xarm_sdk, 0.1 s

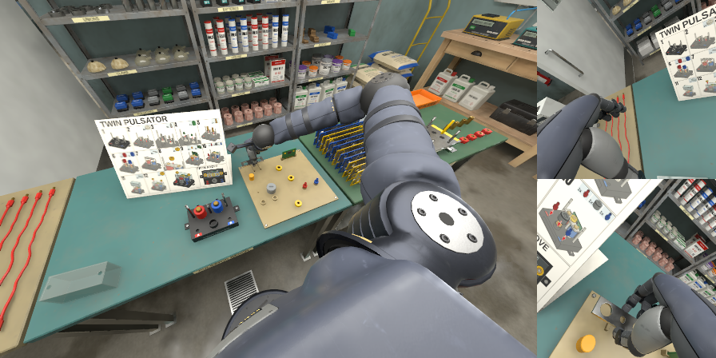R 568 -330 69, 1 0 -100, 96 -28 1, 12, tips 15 27 124, 15 65 125, 6 44 69, -10 40 61, -21 40 55. L 573 264 348, 0 0 -100, -100 0 0, 96, tips 15 12 123, 21 -106 124, 4 -106 125, -13 -107 122, -28 -104 102. Base. Head -39 51. Camera 109 -48 605, 49 -39 -78, -63 -78 0
right.set_servo_cartesian([568.0, -330.5, 69.2, 179.4, -0.1, 73.9])
right.set_gripper_position(106)
right.move_thumb(15.0, 27.3, 124.1)
right.move_index(15.5, 65.0, 125.2)
right.move_middle(6.2, 43.6, 68.6)
right.move_ring(-9.5, 40.0, 60.7)
right.move_little(-20.8, 40.1, 54.8)
left.set_servo_cartesian([573.4, 264.1, 348.2, -180.0, 0.0, -90.0])
left.set_gripper_position(850)
left.move_thumb(15.1, 12.0, 123.1)
left.move_index(21.1, -105.7, 124.2)
left.move_middle(4.0, -106.2, 125.3)
left.move_ring(-12.5, -106.9, 121.5)
left.move_little(-28.1, -104.4, 102.2)
base.move(0.0, 0.0, 0.0)
head.move(-38.9, 51.0)

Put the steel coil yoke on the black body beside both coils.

right.set_servo_cartesian([554.0, -285.8, 88.0, 179.5, 0.0, 74.0])
right.set_gripper_position(0)
right.move_thumb(16.0, 41.2, 120.8)
right.move_index(17.3, 52.0, 121.0)
right.move_middle(6.2, 43.6, 66.5)
right.move_ring(-9.6, 40.1, 58.5)
right.move_little(-20.7, 40.1, 53.2)
left.set_servo_cartesian([573.7, 264.6, 348.0, -180.0, 0.0, -90.0])
base.move(-0.1, 0.0, 0.0)
head.move(-38.7, 50.9)
